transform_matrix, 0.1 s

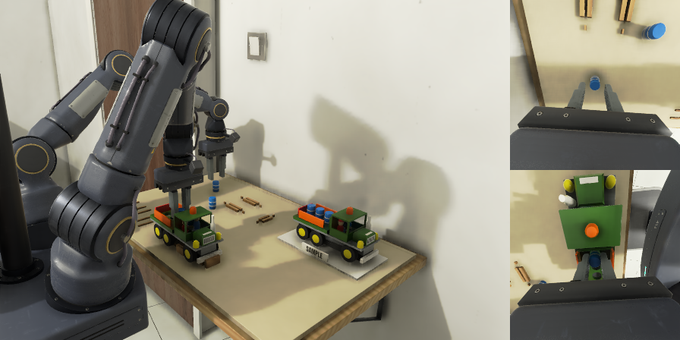R 328 -40 99, 0 1 -100, -100 0 0, 20. L 610 185 73, 0 0 -100, -100 0 0, 36. Base. Camera -162 -840 531, 64 69 -33, 74 -67 2
right matrix: 0.000 -1.000 0.000 0.328 -1.000 0.000 0.008 -0.040 -0.008 0.000 -1.000 0.099; gripper: 0.020
left matrix: -0.002 -1.000 0.000 0.610 -1.000 0.002 -0.004 0.185 0.004 0.000 -1.000 0.073; gripper: 0.036
base: 0.000 0.000 0.000

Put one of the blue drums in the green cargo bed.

right matrix: 0.001 -1.000 0.001 0.328 -1.000 -0.001 0.009 -0.040 -0.009 -0.001 -1.000 0.093; gripper: 0.000
left matrix: -0.002 -1.000 0.000 0.610 -1.000 0.002 -0.003 0.185 0.003 0.000 -1.000 0.073
